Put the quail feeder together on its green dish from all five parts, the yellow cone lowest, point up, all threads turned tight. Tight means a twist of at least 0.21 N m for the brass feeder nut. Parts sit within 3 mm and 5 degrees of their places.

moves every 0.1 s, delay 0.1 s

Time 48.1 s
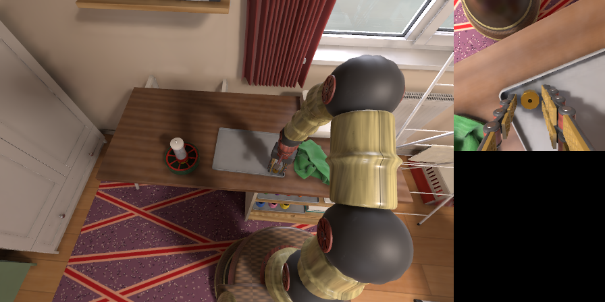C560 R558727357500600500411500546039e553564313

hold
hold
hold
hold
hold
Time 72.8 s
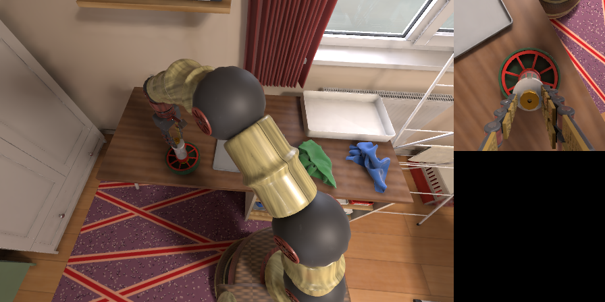C560 R445688373500600500454500411038e501563304

R501500499500440500500
R502501499500440500500
R501501499500439500500
R501500498500439500500
R501500498500439500500
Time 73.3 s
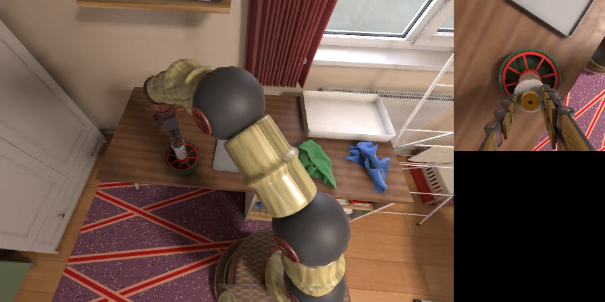C560 R445688374500600499554499416038e501563304

R501500499500443501500
R501500499500463501500
R501500499501485500500
hold
R501500499500500500478
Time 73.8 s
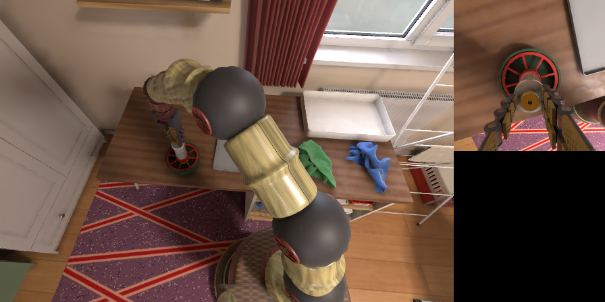C560 R445688373500600500594500465038e501562304

hold
Re497498504
hold
hold
hold
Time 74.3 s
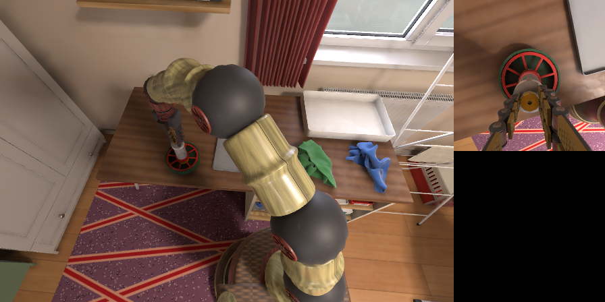C560 R445688373500600500594500465028e501562304

hold
hold
hold
hold
R501500498500523500500
R501500499500547500500
